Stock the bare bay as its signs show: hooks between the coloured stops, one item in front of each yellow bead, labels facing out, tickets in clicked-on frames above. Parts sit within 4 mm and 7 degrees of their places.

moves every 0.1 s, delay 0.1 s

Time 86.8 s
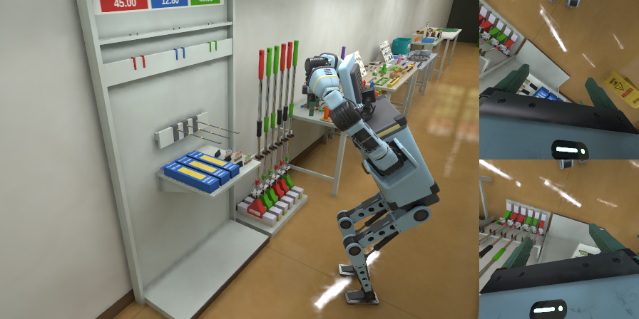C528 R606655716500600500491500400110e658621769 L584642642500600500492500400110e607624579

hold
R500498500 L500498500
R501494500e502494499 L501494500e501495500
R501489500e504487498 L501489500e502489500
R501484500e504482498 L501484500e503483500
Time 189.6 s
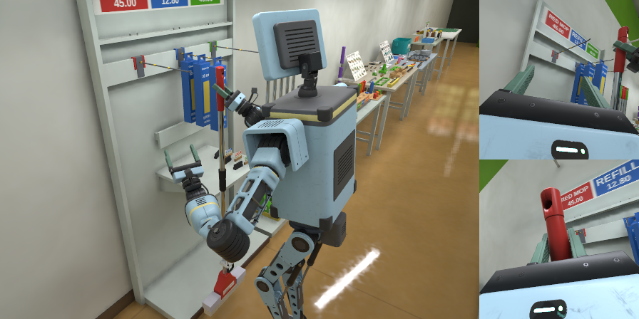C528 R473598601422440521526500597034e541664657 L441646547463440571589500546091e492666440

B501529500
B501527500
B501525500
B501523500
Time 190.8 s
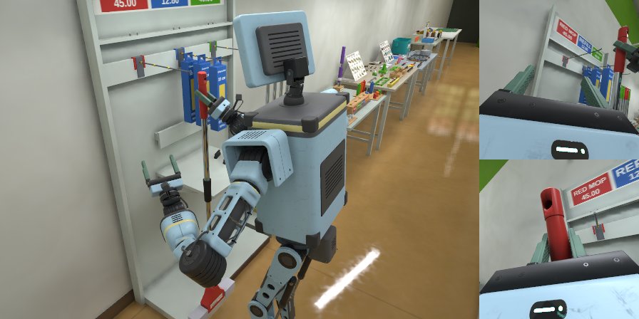C528 R458598580423440521526500597034e525664635 L425646526463440571589500546091e477666418

B500502500
hold
hold
hold
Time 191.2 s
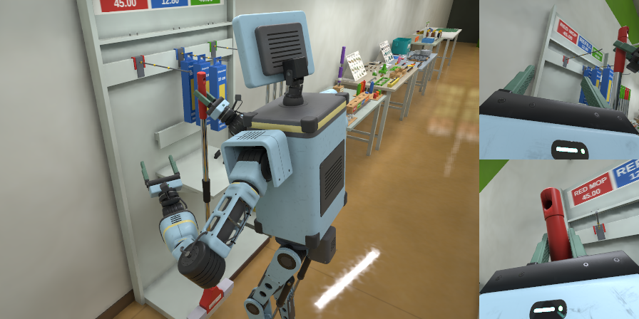C528 R458598579423440521526500597034e525664634 L425646525463440571589500546091e476666417

R499498502
R499498505
R499498509
R499498512500500501500
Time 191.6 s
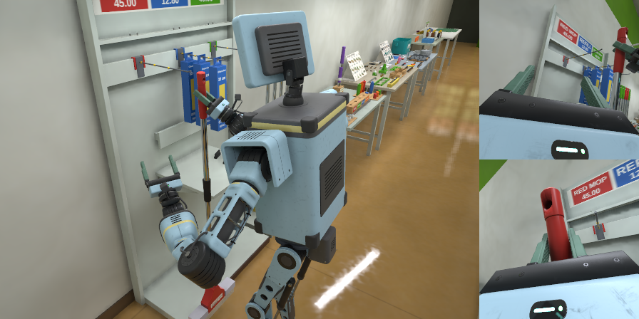C528 R458598581422440520525500597034e525663635 L425646525463440571589500546091e476666417

R498498516
R497498520
R496498521
R496498522
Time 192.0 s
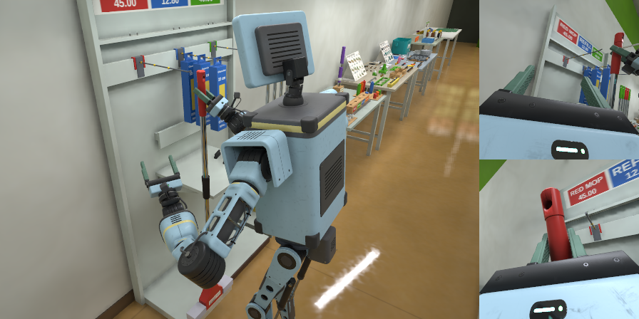C528 R456598588423440521525501597034e529663639 L425646525463440571589500546091e476666417

R496498522
R497498520501501499500
R498498518
R498498514
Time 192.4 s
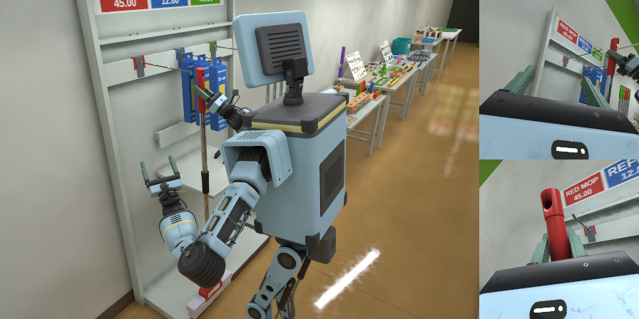C528 R455598597423440520526499597034e535662645 L425646525463440571589500546091e476666417

R498498509499500500500
R499498506
R499498503498500501500
hold
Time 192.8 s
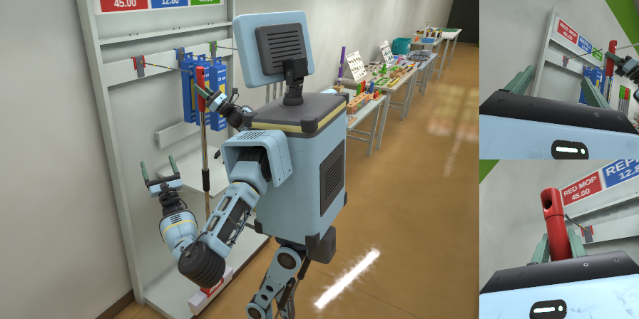C528 R454598601423440520526499597034e538661648 L425646525463440571589500546091e476666417

R500498500
hold
hold
R497498502502500499500
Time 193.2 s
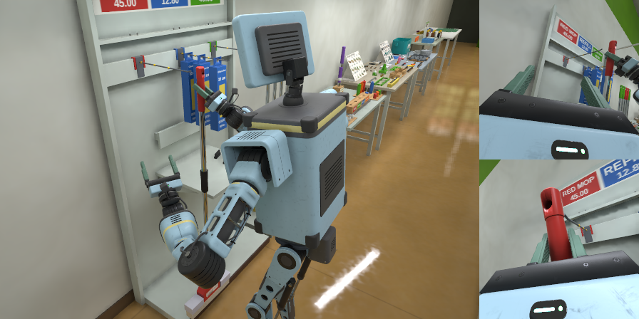C528 R454598601423440522526501597034e538662647 L425646525463440571589500546091e476666417

R494497504
R490496507
R488496509
R487497509e498495501
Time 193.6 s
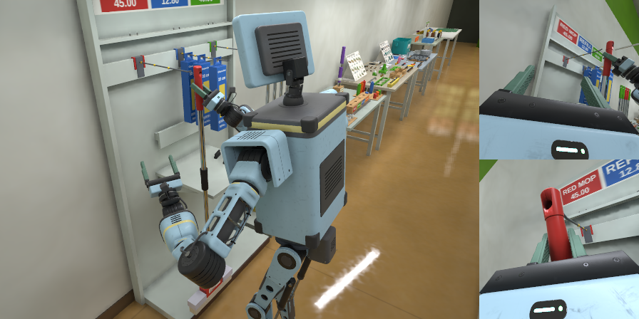C528 R451597604422440520526499597034e538661648 L425646525463440571589500546091e476666417

R487497509499500501500e497496500
R487498509e497497500
R487499509e498498499
R486500510499500500500e498498499
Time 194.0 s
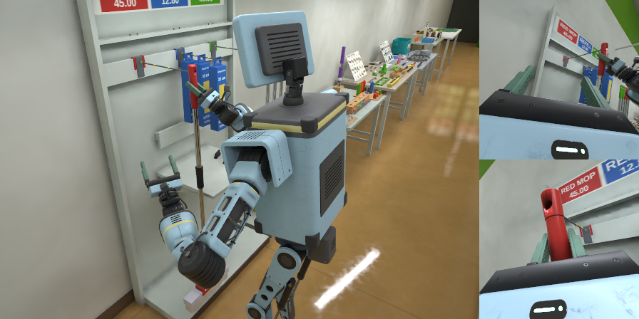C528 R445597608423440521526500597034e537659648 L425646525463440571589500546091e476666417

R484501511e498497500
R481502513
R479500515
R476498517
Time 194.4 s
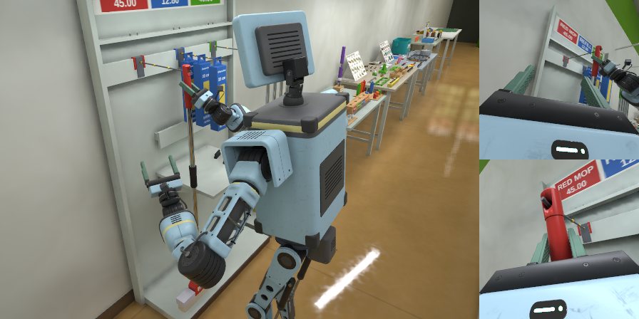C528 R438598613423440521526501597034e536659647 L425646525463440571589500546091e476666417

R474498518
R474497518
R474498519
R474498519
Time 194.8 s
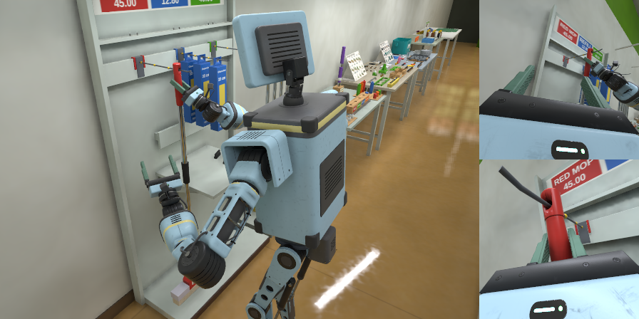C528 R426598621423439520526500597034e533657646 L425646525463440571589500546091e476666417

R473498520
R473498519e487490494
R473499519e487488493
R473498518
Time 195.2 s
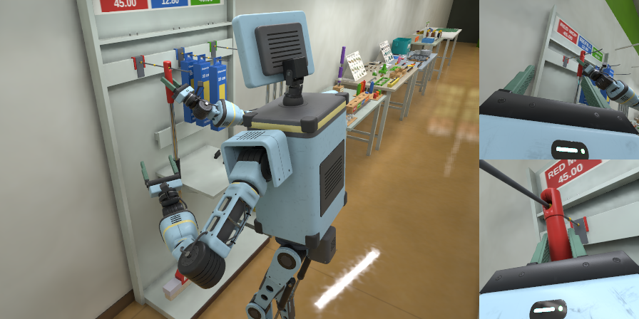C528 R414598629423439520525500597034e528654643 L425646525463440571589500546091e476666417

R474496518
R474498519
R473499520
R473498519
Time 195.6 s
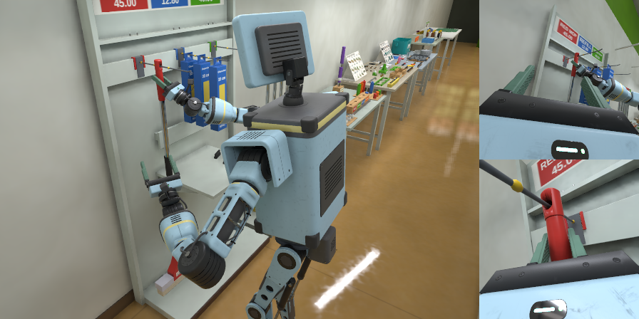C528 R403598637423439520525500597034e521648638 L425646525463440571589500546091e476666417

R474498518
R479500514
R485501510
R491501507
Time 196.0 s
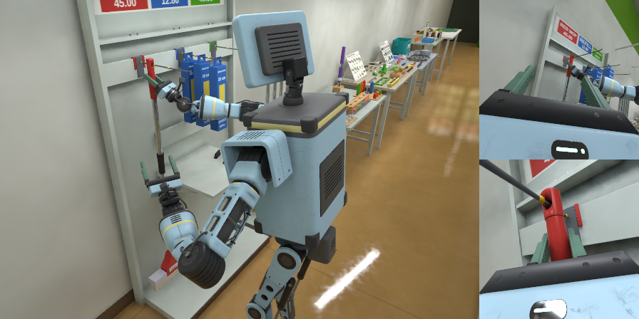C528 R392599644423440520525499597034e513639631 L425646525463440571589500546091e476666417

R495499505
R497499502
hold
R500498500
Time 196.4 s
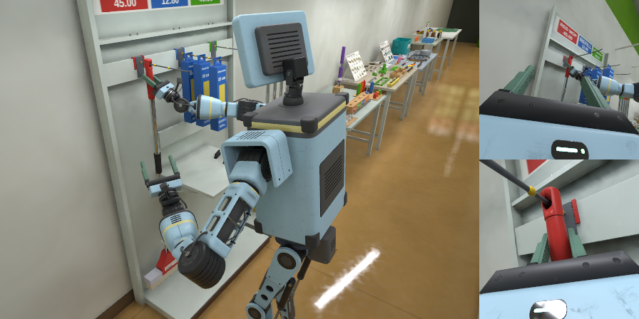C528 R390600646423440520526500597034e509636626 L425646525463440571589500546091e476666417

hold
hold
hold
hold
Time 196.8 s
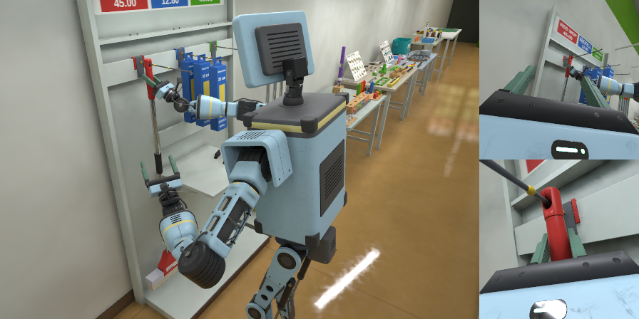C528 R390600646423440521526500597034e509635626 L425646525463440571589500546091e476666417

hold
R501497499
R502497498
hold
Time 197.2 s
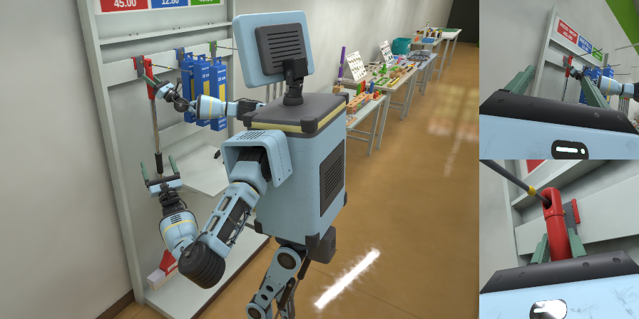C528 R390599646423440520526500597034e509636626 L425646525463440571589500546091e476666417

hold
hold
R501499499500500500526
hold
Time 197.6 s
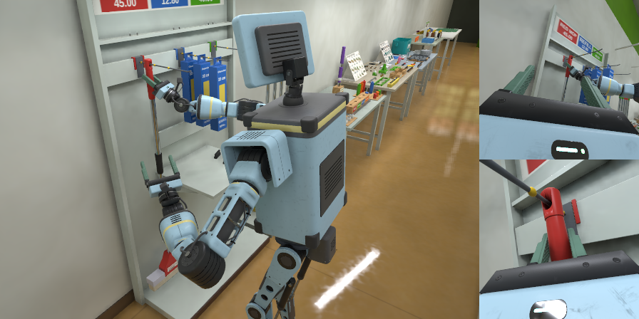C528 R390599646423440520526500597034e510636627 L425646525463440571589500546091e476666417

hold
hold
hold
R505502499
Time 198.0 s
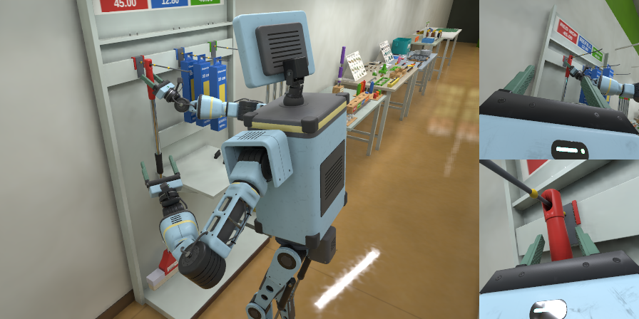C528 R391599646423440520526500597060e510636627 L425646525463440571589500546091e476666417

R513504497
R523508495
R531509491
R537510485e530532525
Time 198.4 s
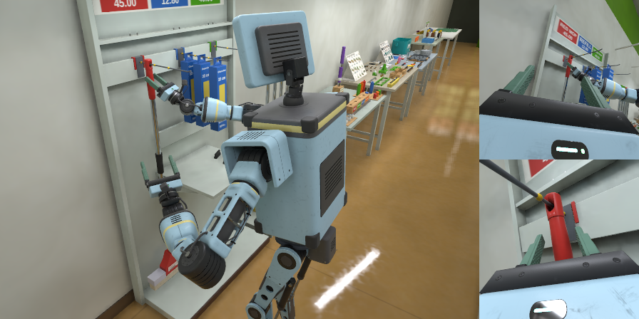C528 R398602644423440521526500597060e515643633 L425646525463440571589500546091e476666417

R539510479501501501500e530530520
R541509473501503501500e527528514
R541509468500503500500e524526510
R542508466500503500500e522522507
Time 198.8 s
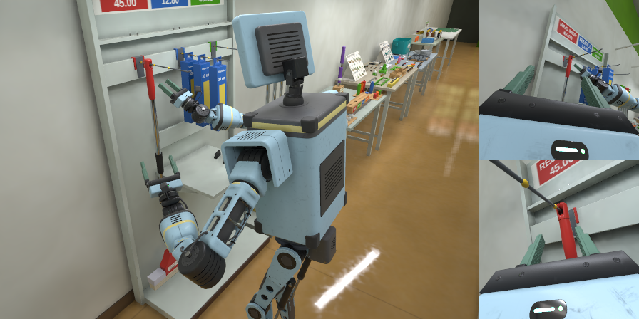C528 R415606634423440523528500596060e528656642 L425646525463440571589500546091e476666417

R541509466500503501500
R542509466500503501500
R541510467500503500500
R540509467501503500500
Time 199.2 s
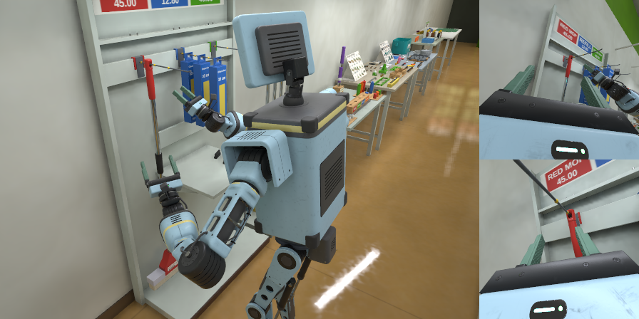C528 R433610620424440526533500595060e537666644 L425646525463440571589500546091e476666417

R537508469501503501500e509514496
R528506477500502501500
R519504484500502500500
R509502492
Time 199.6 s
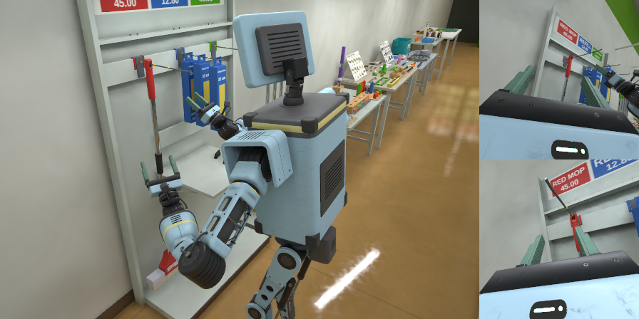C528 R448613609425440529536500593060e542672643 L425646525463440571589500546091e476666417

hold
hold
hold
hold
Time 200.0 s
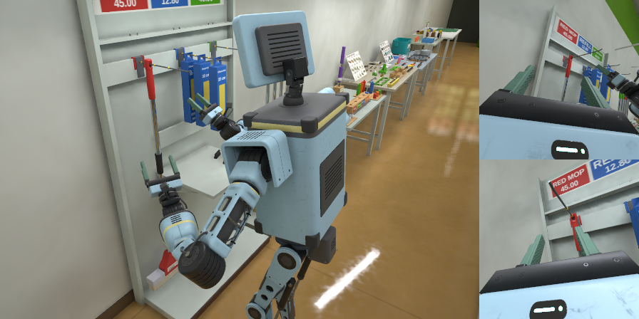C528 R449614607425440529537500593060e542673642 L425646525463440571589500546091e476666417

hold
R499500500
hold
R499500501
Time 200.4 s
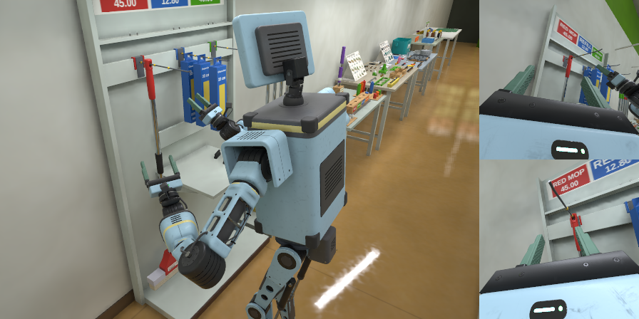C528 R449614607426440529537500593060e542673642 L425646525463440571589500546091e476666417

hold
R500500500
hold
hold
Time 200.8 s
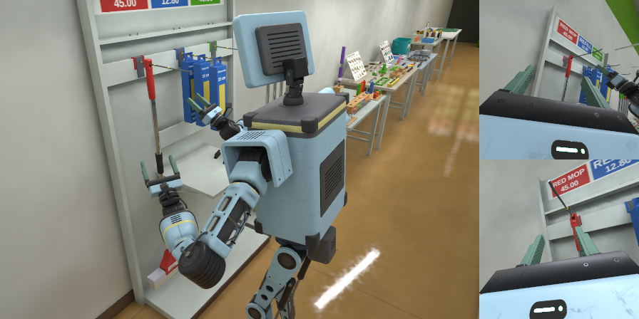C528 R449614607426440529537500593060e542673642 L425646525463440571589500546091e476666417

B500499500
B500497500
B500495500
B500492500
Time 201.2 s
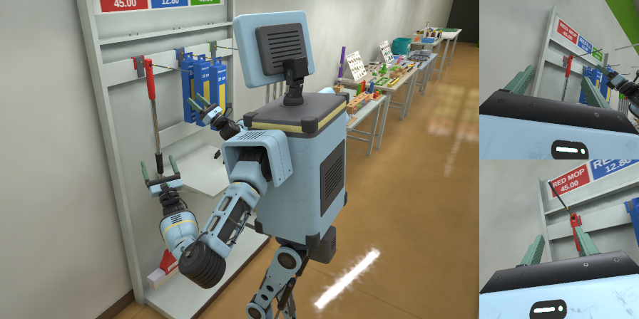C528 R449614608425440529537500593060e542673642 L425646526463440571589500546091e476666417

B499490500
B499487500
B500485500
B500483500
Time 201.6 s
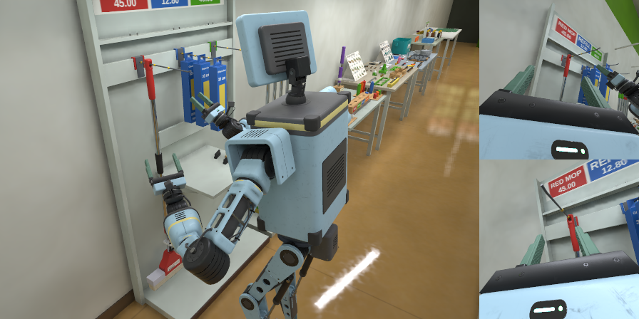C528 R452614612426440529537500593060e545673646 L428646530463440571589500546091e479666420

B499481500
B499478500
B499476500
B499474500
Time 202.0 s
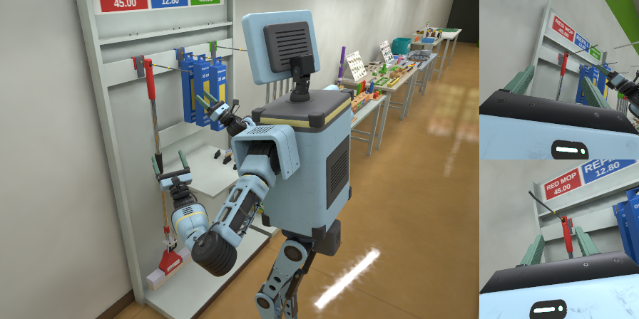C528 R457614619426440529537500593060e549673653 L433646537463440571589500546091e483666427

B499473500
B499470500
B499469500
B499467500
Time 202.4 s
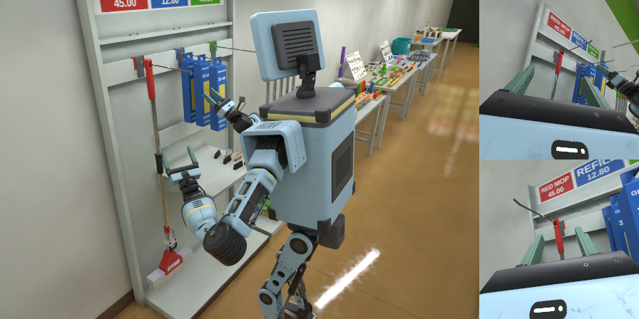C528 R464614629425440529537500593060e556673662 L440646547463440571589500546091e490666437

B499466500
B499465500
B499464500
R500500500 B498463500
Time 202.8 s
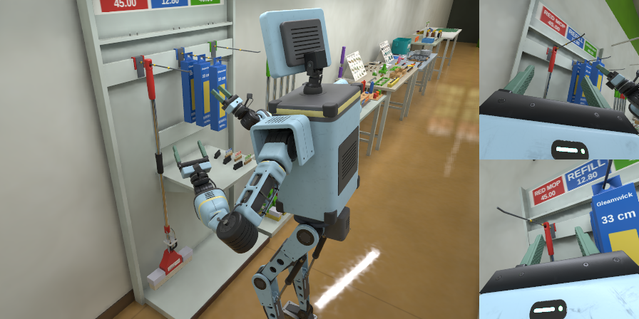C528 R473614642426440529537500593060e565673675 L449646560463440571589500546091e499666449

B498462500
B499461500
B499460500
B499461500
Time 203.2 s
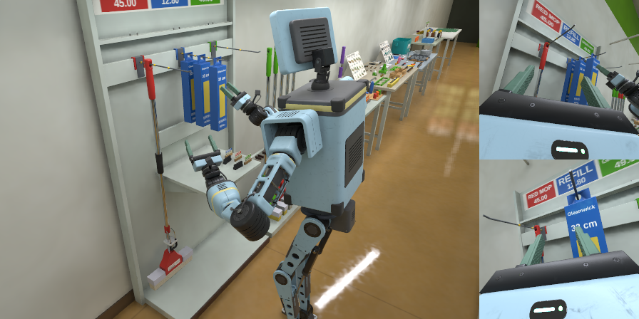C528 R483614655426440529537500593060e574673688 L459646573463440571589500546091e508666463

B499460500
B498460500
B498460500
B499461499
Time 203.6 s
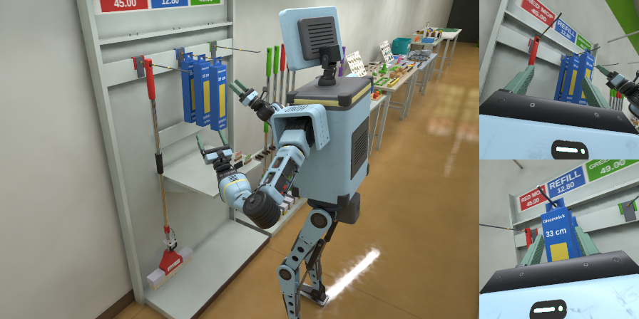C528 R493614670426440529537500593060e584673703 L469646588463440571589500546091e518666477

B499461499
B499461500
B498462500
B498463500
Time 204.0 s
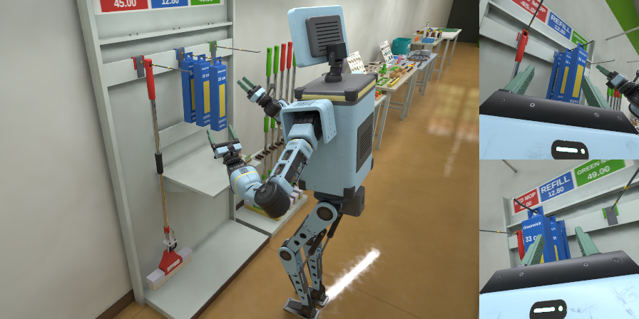C528 R502614684426440529537500593060e594673717 L479646602463440571589500546091e528666492

B499464500
B499465500
B499466500
B499468500
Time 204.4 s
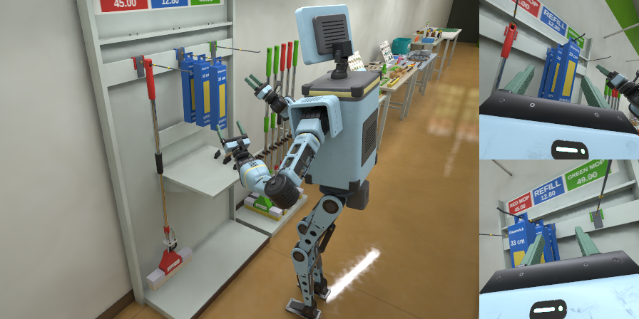C528 R511614697426440529537500593060e604673730 L488646615463440571589500546091e537666505

B499470500
B499471500
B499473500
B499475500
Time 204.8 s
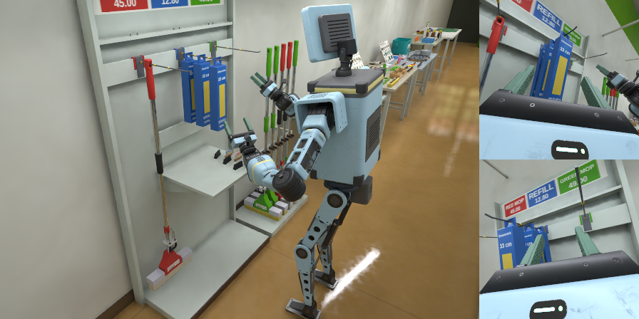C528 R519614708426440529537500593060e611673741 L495646626463440571589500546091e545666516

B499477500
B499479500
B499481500
B500483500
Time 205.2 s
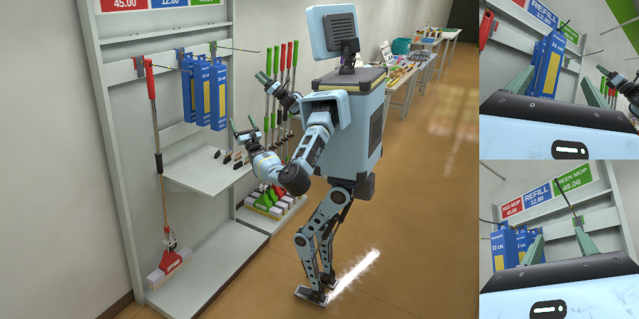C528 R524614715426440529537500593060e617673749 L501646633463440571589500546091e551666524

B500485500
B500488500
B499490500
B499493500
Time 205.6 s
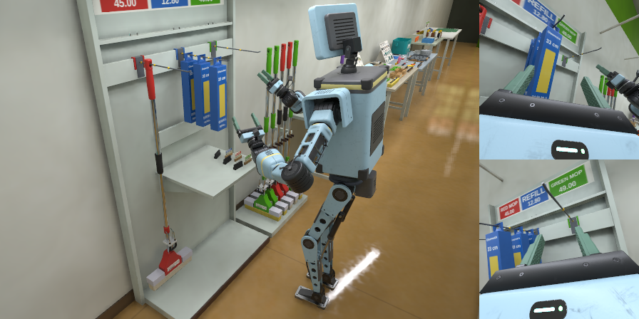C528 R528614721426440529537500593060e621673755 L504646639463440571589500546091e555666530

B500495500
hold
hold
hold
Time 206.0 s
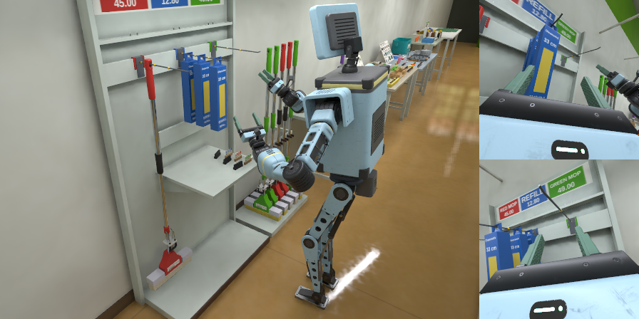C528 R529614722426440529537500593060e622673757 L506646640463440571589500546091e556666531

hold
hold
hold
hold
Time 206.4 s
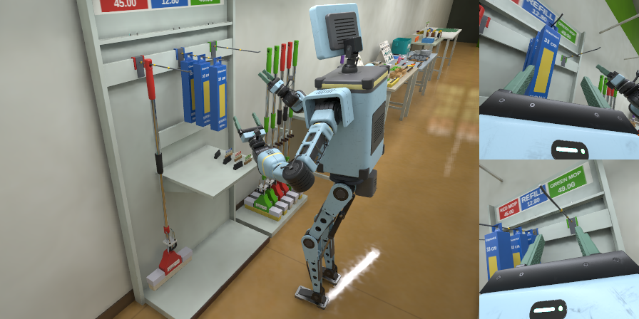C528 R529614722426440529537500593060e622673757 L505646640463440571589500546091e556666531

hold
R502500507500503499500
R504501517499506497500
R507502529498510495500
R510502539498513494500
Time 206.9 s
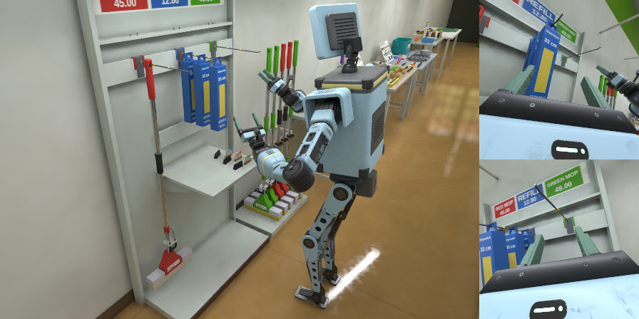C528 R530614726426442533541499591060e623673757 L505646640463440571589500546091e556666531

R512502545497516493500
R513502547497517493500
R510503544498517493500e508493509
R507503539499517495500e502493506
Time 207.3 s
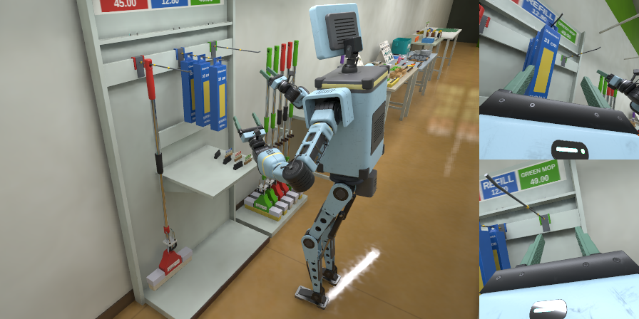C528 R535615744430451551560497580060e628672762 L505646640463440571589500546091e556666531

R502502534500518498500
R497504529501518500500
R495503525502519501500
R495503524502519501500
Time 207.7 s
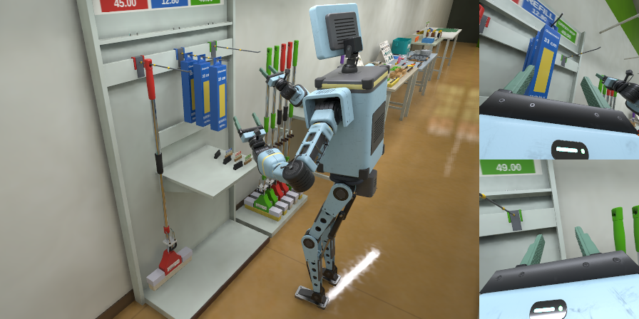C528 R536616760444453568579494561060e627670762 L505646640463440571589500546091e556666531

R496503524502519501500
R496503524502519501500
R497504525502518501500
R499503528502518501500
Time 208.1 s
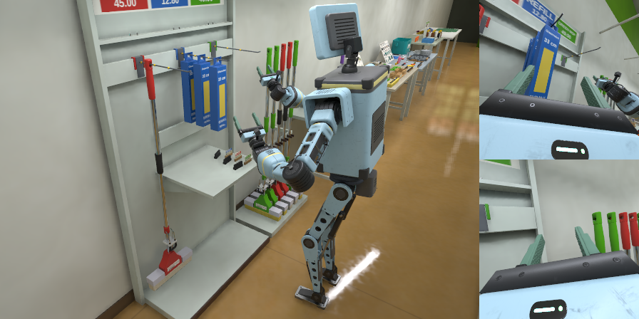C528 R534618770466450580593494536060e619669758 L505646640463440571589500546091e556666531

R504503535503518501500
R509503543503518502500
R514502550503518502500e496487506
R517502552504518502500
